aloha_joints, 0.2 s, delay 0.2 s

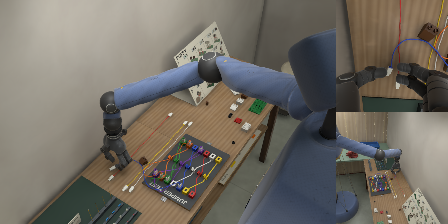R joints 74 14 -99 65 -69 -8 -46, 868 -7 33, 1 5 -100, -99 -13 -2, 20, tips 0 -22 158, 15 21 160, -15 21 160. Torso joints 843. Base. Camera -80 654 1445, 49 -52 -69, -73 -68 -1
[1.295, 0.243, -1.732, 1.140, -1.204, -0.134, -0.810, 0.13, 0.000, -0.022, 0.158, 0.015, 0.021, 0.160, -0.015, 0.021, 0.160, 0.843, 0.000, 0.000, 0.000]

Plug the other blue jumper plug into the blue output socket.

[1.278, 0.227, -1.745, 1.099, -1.182, -0.127, -0.853, 0.13, 0.000, -0.022, 0.158, 0.015, 0.020, 0.160, -0.015, 0.020, 0.160, 0.843, 0.000, 0.000, 0.000]
